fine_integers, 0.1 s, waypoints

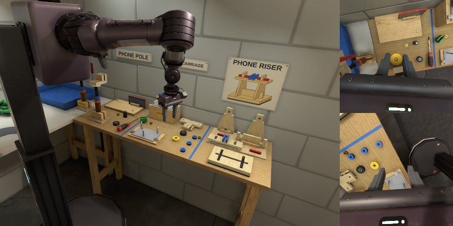R 402 -299 211, 0 0 -100, -100 5 0, 50. L 395 306 337, 29 2 -96, 8 -100 0, 27. Base. Camera -202 -889 649, 64 63 -44, 72 -70 5
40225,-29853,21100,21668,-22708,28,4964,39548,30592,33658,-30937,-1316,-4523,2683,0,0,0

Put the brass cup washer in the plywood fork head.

40221,-29571,21100,21741,-22650,18,4963,39544,30875,33458,-30972,-1334,-4521,0,-1383,-3426,562
